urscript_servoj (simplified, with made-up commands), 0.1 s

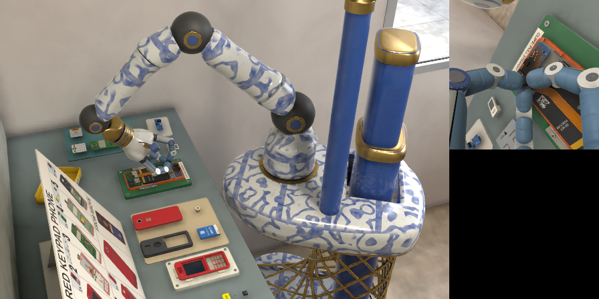R joints -15 42 5 96 -11 88 -7, 378 63 47, -61 -36 -70, 60 36 -71, 7, tips 0 -10 132, 10 6 134, -10 6 134. Torso joints 448. Base. Camera -25 1240 1000, 17 -79 -59, -98 -21 0
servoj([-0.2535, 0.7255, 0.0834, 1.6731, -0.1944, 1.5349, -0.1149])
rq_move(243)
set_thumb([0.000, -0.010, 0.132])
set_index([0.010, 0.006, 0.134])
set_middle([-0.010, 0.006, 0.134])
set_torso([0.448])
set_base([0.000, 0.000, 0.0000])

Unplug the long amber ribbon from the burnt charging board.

servoj([-0.2632, 0.7712, 0.0799, 1.6113, -0.1963, 1.6147, -0.1167])
rq_move(255)
set_thumb([0.000, -0.002, 0.126])
set_index([-0.003, -0.001, 0.124])
set_middle([0.002, 0.000, 0.125])
set_base([0.000, 0.000, -0.0001])
